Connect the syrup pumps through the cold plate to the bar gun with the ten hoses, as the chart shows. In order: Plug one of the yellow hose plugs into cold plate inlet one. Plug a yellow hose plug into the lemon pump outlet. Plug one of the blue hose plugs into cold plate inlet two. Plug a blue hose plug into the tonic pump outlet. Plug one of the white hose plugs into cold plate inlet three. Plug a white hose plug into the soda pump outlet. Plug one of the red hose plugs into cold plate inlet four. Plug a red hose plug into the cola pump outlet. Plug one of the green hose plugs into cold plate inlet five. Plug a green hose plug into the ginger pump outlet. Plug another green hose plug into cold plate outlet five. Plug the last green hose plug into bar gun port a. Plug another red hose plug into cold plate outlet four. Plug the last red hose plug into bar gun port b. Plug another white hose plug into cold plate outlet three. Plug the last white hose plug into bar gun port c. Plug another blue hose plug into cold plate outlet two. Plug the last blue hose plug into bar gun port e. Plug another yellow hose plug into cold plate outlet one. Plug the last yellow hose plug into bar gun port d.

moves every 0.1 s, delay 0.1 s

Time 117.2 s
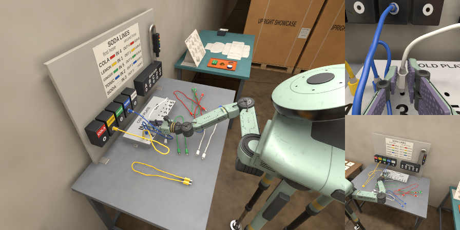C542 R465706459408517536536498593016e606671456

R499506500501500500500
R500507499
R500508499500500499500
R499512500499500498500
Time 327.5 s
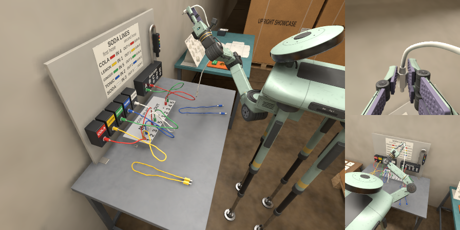C542 R524558511455443569549548572017e599636532

hold
hold
hold
hold
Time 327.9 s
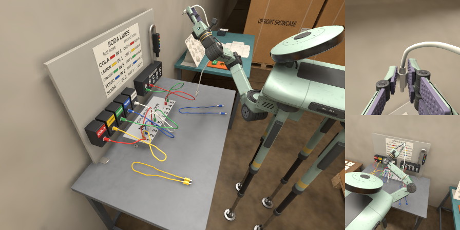C542 R524558511455443569549548572017e599636532

hold
hold
hold
hold
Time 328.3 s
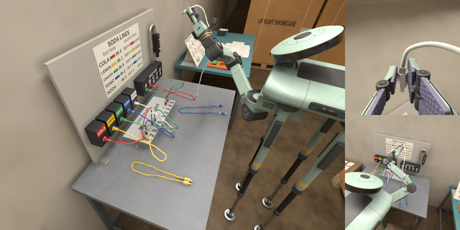C542 R524558511455443569549548572017e599636532

hold
R501504502
R502511504
R505521509
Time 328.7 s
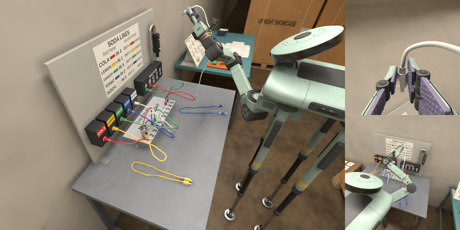C542 R525560511455443569549548572017e599638533

R507529513
R510540518
R511547521
R512551523
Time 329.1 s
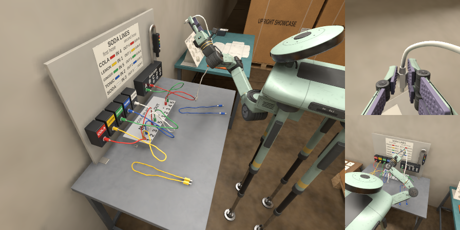C542 R528573517455443568549548573017e604646538

R513549524
R516543530
R520536537
R524524544e552541500
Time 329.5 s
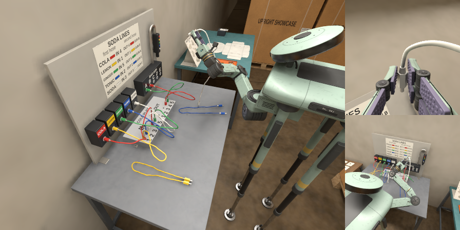C542 R534593528455443569549548573017e617665543

R526513546
R524505541
R519501533
R513500524
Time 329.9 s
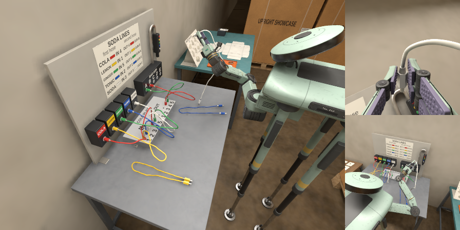C542 R545598547455443569549548572017e640682541

R507500514
R499504504500500498500
R492509497500501497500
R482517490499501494500
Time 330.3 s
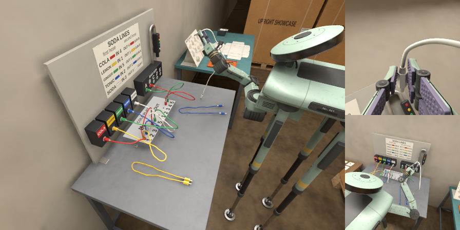C542 R546599551454444569550547572017e642683540

R473526485497501491500
R465534480496500489500
R460539477496500487500e472488506
R457542476496500486500e468487506
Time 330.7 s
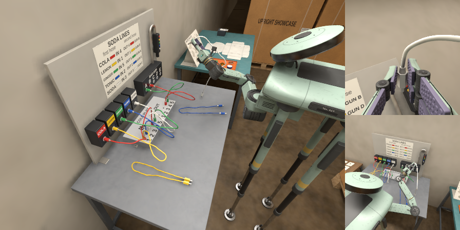C542 R534611544448452571557543570017e636681542

R457543475497500486500e465488505
R457544475497499485500
R458543475496499485500
R461544472496499485500
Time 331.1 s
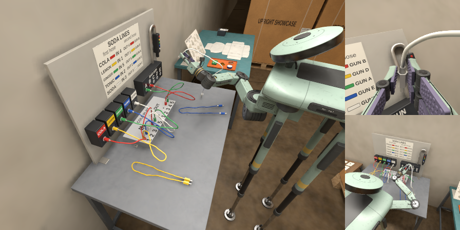C542 R513631532438469573565532569017e617676544

R466545469497499485500
R472548465497498485500
R478548462497497486500
R483549459497497486500
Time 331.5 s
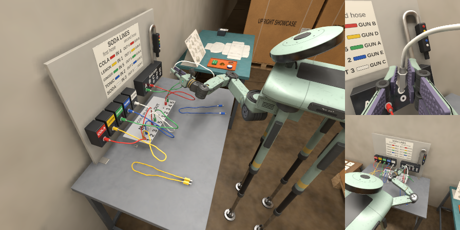C542 R502648520433484572569522569017e604676543

R486549459497497486500
R487548459498497486500
R488549458498497485500
R489550461498496485500
